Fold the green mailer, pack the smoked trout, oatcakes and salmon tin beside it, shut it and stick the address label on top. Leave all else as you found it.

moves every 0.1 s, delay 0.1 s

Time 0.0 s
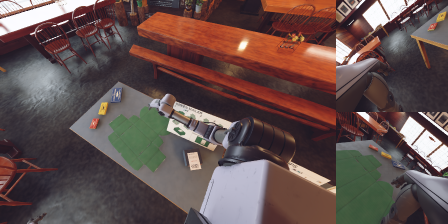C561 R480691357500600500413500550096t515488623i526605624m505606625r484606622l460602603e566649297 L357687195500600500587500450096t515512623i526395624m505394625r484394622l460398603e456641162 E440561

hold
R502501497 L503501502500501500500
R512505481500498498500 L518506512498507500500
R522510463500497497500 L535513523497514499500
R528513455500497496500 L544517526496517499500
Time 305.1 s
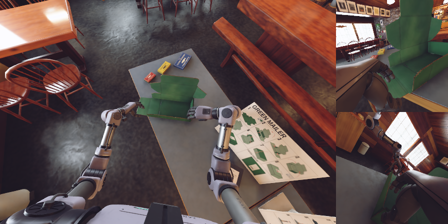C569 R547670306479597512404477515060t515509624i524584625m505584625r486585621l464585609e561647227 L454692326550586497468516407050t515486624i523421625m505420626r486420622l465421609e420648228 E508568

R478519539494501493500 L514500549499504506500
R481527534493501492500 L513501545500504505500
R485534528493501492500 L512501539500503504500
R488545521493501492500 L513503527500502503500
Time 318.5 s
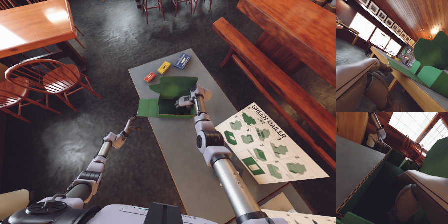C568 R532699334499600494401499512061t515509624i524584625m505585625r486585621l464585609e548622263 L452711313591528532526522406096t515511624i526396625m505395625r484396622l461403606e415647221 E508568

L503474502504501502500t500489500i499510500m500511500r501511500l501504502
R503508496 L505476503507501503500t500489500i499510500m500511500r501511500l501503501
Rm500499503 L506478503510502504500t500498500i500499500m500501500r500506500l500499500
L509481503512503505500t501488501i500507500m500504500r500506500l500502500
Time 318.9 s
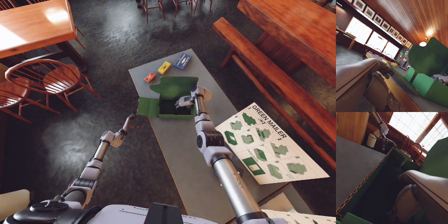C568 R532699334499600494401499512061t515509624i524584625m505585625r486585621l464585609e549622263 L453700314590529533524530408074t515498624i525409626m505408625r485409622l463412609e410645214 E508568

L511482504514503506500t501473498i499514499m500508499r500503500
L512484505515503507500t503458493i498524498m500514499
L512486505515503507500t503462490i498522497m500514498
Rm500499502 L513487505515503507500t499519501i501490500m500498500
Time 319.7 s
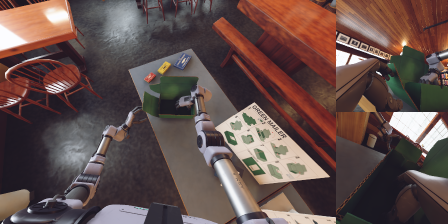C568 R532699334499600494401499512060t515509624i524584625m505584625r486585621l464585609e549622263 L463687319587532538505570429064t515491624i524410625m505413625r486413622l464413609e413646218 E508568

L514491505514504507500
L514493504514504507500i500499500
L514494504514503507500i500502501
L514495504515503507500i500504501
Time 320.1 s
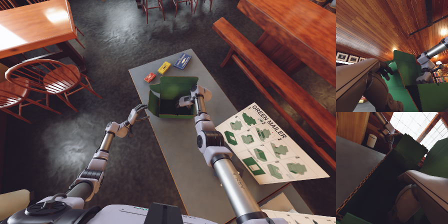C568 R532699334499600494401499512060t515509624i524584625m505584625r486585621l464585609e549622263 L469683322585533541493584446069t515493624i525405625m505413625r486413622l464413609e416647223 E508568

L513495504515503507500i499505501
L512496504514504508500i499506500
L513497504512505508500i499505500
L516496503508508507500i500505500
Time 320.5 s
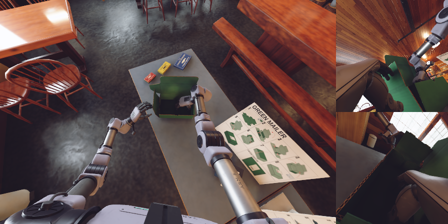C568 R532699334499600494401499512060t515509624i524584625m505584625r486585621l464585609e549622263 L474681324584533544481592466066t515493624i524410625m505413625r486413622l464413609e419647228 E508568

L518496501503511508500
L519496500500512510500i500503500
Rm500500502 L518496500500512510500
L517497501500512511500
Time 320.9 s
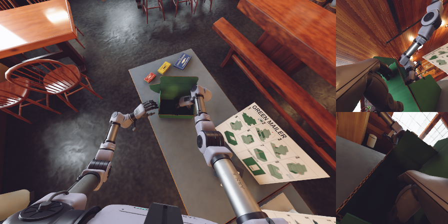C568 R532699334499600494401499512060t515509624i524584625m505584625r486585621l464585609e549622263 L482679324585542532465590475064t515493624i524415625m505413625r486413622l464413609e423647233 E508568

L516498501499512513500
L513500501498510513500i500498500
L512501501498509514500i500497500
L510502501498508514500
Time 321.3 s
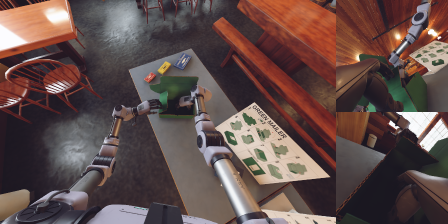C568 R532699334499600494401499512060t515509624i524584625m505584625r486585621l464585609e549622263 L487679325580558517445582482064t515493624i524416625m505413625r486413622l464413609e427647238 E508568

L509503501497508515500i500497501
L509505501497507516500
L508505501497506516500
Rm500500503 L508505500497506516500
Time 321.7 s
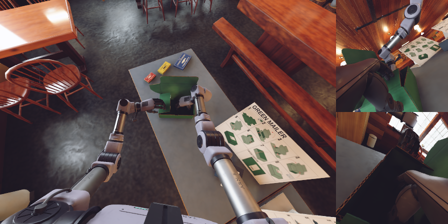C568 R532699334499600494401499512060t515509624i524584625m505584625r486585621l464585609e549622263 L490681325568573508429568486065t515493624i524413626m505413625r486413622l464413609e433647242 E508568

L508506500498505516500i500501499
L508508500498504516500
L507509500498504517500
L506510500498503517500
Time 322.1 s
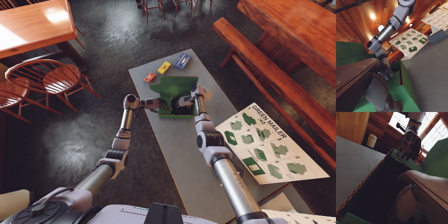C568 R532699334499600494401499512060t515509624i524584625m505584625r486585621l464585609e549622263 L493684326547588500412547490065t515493624i524414625m505413625r486413622l464413609e442646246 E508568

Rm500500502 L506511500499502516500
L504508499499501510500m500501501
hold
hold
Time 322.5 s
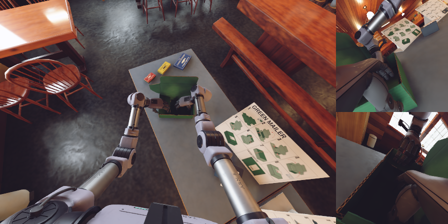C568 R532699334499600494401499512061t515509624i524584625m505585625r486585621l464585609e548622263 L494688326530595497405530492065t515493624i524413625m505412625r486413622l464413609e452645248 E508568

L500504500502502504500t500498500i500503500m500501500r500502500l501503500
L501507500503503507500t500495500i499506500m500501499r500505500l501506500
L501508500503503508500
L499509499503503508500t500495500i500500501r500505500l501505500
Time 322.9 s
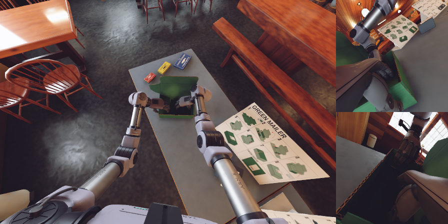C568 R532699334499600494401499512061t515509624i524584625m505585625r486585621l464585609e549622263 L494689326524597499403524495061t515491624i524416625m505413625r486416622l465418609e454644249 E508568

L499509499503503508500t500496500i500499500m500499500r500505500l501505500
L499509499503503509500t500496500r500501500l501506500
L499508499503502509500t500496500r500499500l501505500
L499508500503502508500t500496500l501505500
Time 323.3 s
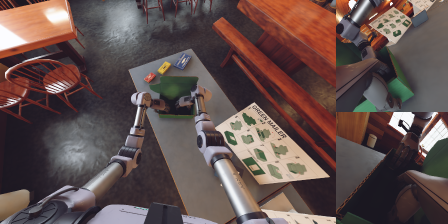C568 R532699334499600494401499512061t515509624i524584625m505585625r486585621l464585609e549622263 L493693327512599503401512501057t515486624i524416625m505412625r486419622l466424609e458644249 E508568

L498508500502503508500t500496500l501505500
Rm500499502 L498507500502503508500t500496500l501505500
L497504500502502505500l501505500
L497502499t500497500l500499500
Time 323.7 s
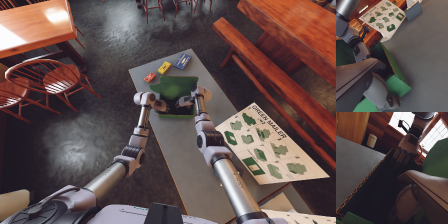C568 R532699334499600494401499512061t515509624i524584625m505585625r486585621l464585609e549622263 L492696327501600506400501505053t515481624i524415625m505412625r486418622l467429609e463643249 E508568

L496501499t500497500l500499500
L496501499t500497500
L496500499t500497500i500501500
L496500499t500497500
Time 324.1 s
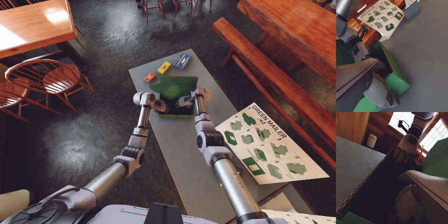C568 R532699334499600494401499512061t515509624i524584625m505585625r486585621l464585609e549622263 L490696327501600507400500505050t515478624i524414625m505412625r486418622l467428609e462643249 E508568

Rm500498502 L496500500t500497500l500501500
L496500500t500497500l500501500
L495499499500500499500t500497500l500501500
L495498499500500498500l500501500
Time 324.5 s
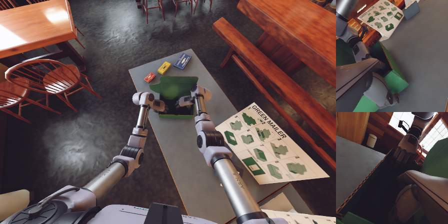C568 R532699334499600494401499512061t515509624i524584625m505585625r486585621l464585609e549622263 L489696327501600507400501505046t515475624i524414625m505412625r486418622l466427609e461643249 E508568

L496498500500500497500t500497500l500501500
L497498499499500496500l500501500
L498499499499499496500t500498500
L498499499500499497500t500498500l500501500
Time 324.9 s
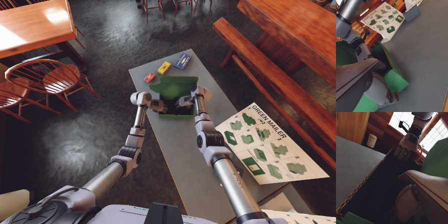C568 R532699334498600494401499512061t515509624i524584625m505585625r486585621l464585609e549622263 L488695327506600506400505506043t515472624i524414625m505412625r486418622l466425609e459644249 E508568

L498498499500500497500t500498500l500501500
Rm500498502 L498498499500500496500t500498500
L498498499500500496500t500498500l500501500
L498498499500500497500t500498500
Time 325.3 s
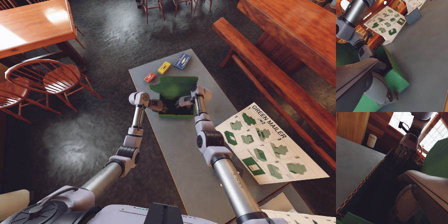C568 R532699334498600494401499512061t515509624i524584625m505585625r486585621l464585609e549622263 L488694327510599507401510506041t515469624i524414625m505412625r486417622l466425609e456644249 E508568

Ll500501500
hold
Lt500499500
Rm500497502
Ll500501500
Lt500499500
Lt500498500
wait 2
Lt499498500
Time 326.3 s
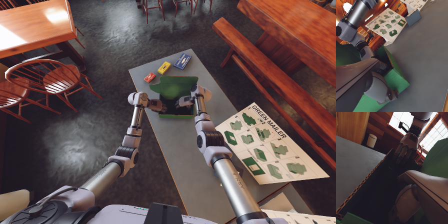C568 R532699334498600494401499512061t515509624i524584625m505585625r486585621l464585609e549622263 L488693327512599507401512506037t516465624i524414625m505412625r486417622l466424609e455644249 E508568

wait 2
Lt500498500
Rm500497501
Lt500498500
Lt500498500
Lt500498500
Rt500501500m500497502 L500501499t500497500
L502503499t500501499l499495500
L503505499t502487494i499510500m500505500r500502500
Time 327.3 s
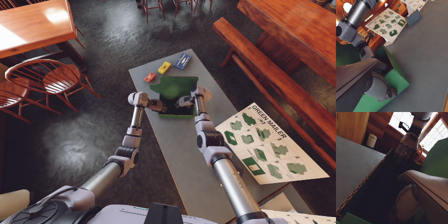C568 R532699334499600494401499512061t515509624i524584625m505585625r486585621l464585609e549622263 L487693327512599507401512506033t515461625i524414625m505412625r486417622l466424609e455644249 E508568

L503505499t504472486i499518499m500509499r500504500
L503504499t506463479i498523497m500512498r500506499
Rm500499502 Lr500506499l500501500
Rm500501503 L505502498t505469482i498521496m500507499r500506499l500503500
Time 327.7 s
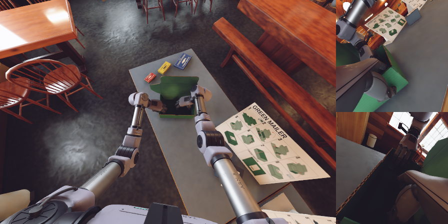C568 R532699334499600494401499512059t515509624i524584625m505582625r486585621l464585609e549622263 L488695327512599507401511506021t515456622i524420625m505419624r486420622l465419609e455644249 E508568

Rm500502503 L504501498
Rm500504503
Rm500505503 L503500498l500499500
Rm500506503 L502499498
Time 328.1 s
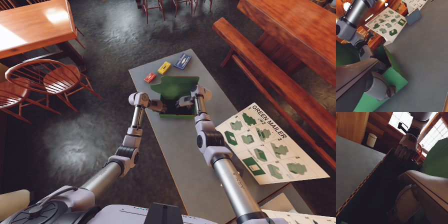C568 R532699334499600494401500513058t515510624i524584625m505580625r486585621l464585609e549622263 L488695327512599507401512505019t514455622i523420625m505420624r486422621l465422609e455644249 E508568

L502498498
Rm500507503 L502497498r500504500l500501500
Rm500507503 L502496499
Rm500508503 L502495499t506469483i498521496m500506499r500505500l500503500
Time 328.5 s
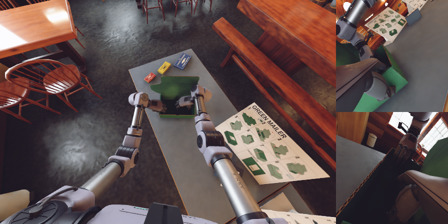C568 R533699334499600494401500513058t515510624i524584625m505581625r486585621l464585609e549622263 L488695327512599506401512505018t514454622i523421625m505421624r486422621l465421609e455644249 E508568

Rm500509503 L502494500
L502494500m500506499r500505499l500503500
Rm500510503 Lt506469481i499520495m500507498r500505499l500503500
Rm500511503 Lt506468482i499520495m500507499r500505499l500503500
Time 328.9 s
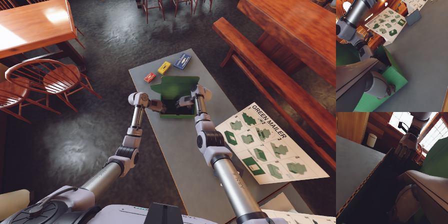C568 R533698334499600494401500513058t515510624i524584625m505581625r486585621l464585609e549622263 L487694327512599506401511505012t515452622i523425625m505424624r487425621l466424609e455644249 E508568

Rm500512503 Li499519495m500506499l500503500
Rm500511502 L503496501500500499500t505475485i499517495m500504499r500504500l500503500
Lt506474485i499518495m500504499l500503500
Rm500512502
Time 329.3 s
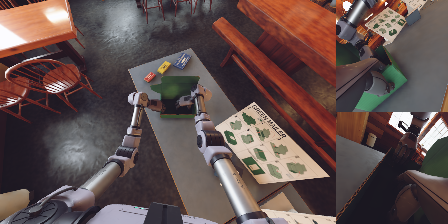C568 R533699334499600494401500513059t515510624i524584625m505583625r486585621l464585609e549622263 L487694327512599506401511505003t515447621i523429625m505428624r487429621l467428609e455644249 E508568

Lt505476486i499516495r500504499
L503500500t504482491i499513497m500502500r500503499
Rm500512503 L503502500t503487494i500510498m500501500l499500500
L502505500t502490496i500509498m500499500r500502500
L502507500t502492497i500508499r500501500
L502509500t501494497i500507498
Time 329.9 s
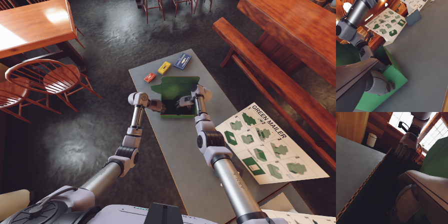C568 R533699334499600494401500513059t515510624i524584625m505583625r486585621l464585609e549622263 L487694327512599506401512506004t515447622i523428625m505427624r487429621l467428609e455644249 E508568

Rm500513503 L502510499t501494497i500506498m500499500
L501510498i500505499
L501510498i500504500
Lt500494498i500503500m500499501
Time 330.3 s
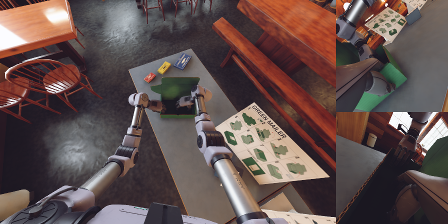C568 R533699334499600494401500513059t515510624i524584625m505584625r486585621l464585609e549622263 L488697327513599507401512506007t515449622i523429624m505426624r487429621l467428609e455644249 E508568

Rm500513503 Li501503500
Li501503499
Li501502500
R499508495m500514503 Lt501489495i501504499m500501499
R499503495 L500503498t503477488i500511498m500505499r500502500l500502500
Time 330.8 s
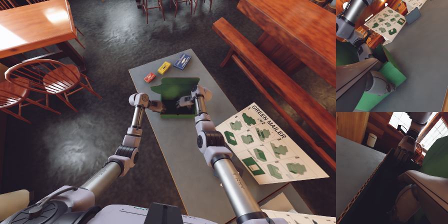C568 R533699334499600494401500513060t515510624i524584625m505584625r486585621l464585609e549622263 L488697328512599507401512506008t515450623i523429625m505425625r487429621l467427609e455644249 E508568

R499498495 L500501498t505469481i499516495m500507497r500503499l500502500
R497494496m500511501 Lm500506498l500502500
R499488498 L501501498t505468482i499518495m500506499r500505499l500503500
R501476499500502500500m500494499 Lt505469483i499519495l500502500
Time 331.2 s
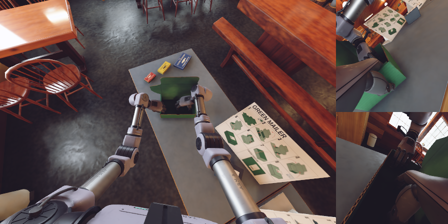C568 R533696333500600493401501513066t515510624i524584625m505597628r486585621l464585609e548624262 L488697327512599506401511506004t514448622i523429624m505429623r487430621l467428609e455644250 E508568

R504466497500504501500m500489498 Li499519495m500506499l500502500
R509462495499505501500m500489498 Li499520494l499502500
R514463494499505502500m500493498 Lt506469482i499520494m500506498l499502500
R523469492500505503500 Li499520494r500506499l499502500
